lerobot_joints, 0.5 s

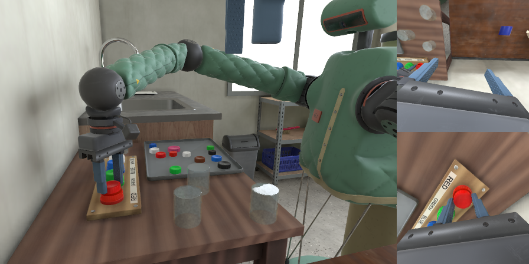R joints 107 0 -107 77 -70 78 -80, 783 254 55, 0 0 -100, 46 89 0, 41. L joints 135 78 -102 112 112 -116 38, 558 522 334, 0 0 -100, 0 100 0, 110. Torso joints 468. Camera 622 775 301, -7 -97 -24, -100 6 1
{"right_j1.pos": 106.6, "right_j2.pos": 0.1, "right_j3.pos": -106.9, "right_j4.pos": 77.1, "right_j5.pos": -70.2, "right_j6.pos": 77.8, "right_j7.pos": -80.1, "right_grip.pos": 37, "left_j1.pos": 135.0, "left_j2.pos": 78.0, "left_j3.pos": -101.6, "left_j4.pos": 112.3, "left_j5.pos": 111.7, "left_j6.pos": -115.9, "left_j7.pos": 38.3, "left_grip.pos": 100, "t1.pos": 468.4}

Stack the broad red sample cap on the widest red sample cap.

{"right_j1.pos": 106.4, "right_j2.pos": 0.1, "right_j3.pos": -107.0, "right_j4.pos": 77.2, "right_j5.pos": -70.3, "right_j6.pos": 77.7, "right_j7.pos": -80.0, "right_grip.pos": 46, "left_j1.pos": 135.0, "left_j2.pos": 78.0, "left_j3.pos": -101.6, "left_j4.pos": 112.3, "left_j5.pos": 111.8, "left_j6.pos": -115.9, "left_j7.pos": 38.3, "left_grip.pos": 100, "t1.pos": 468.4}
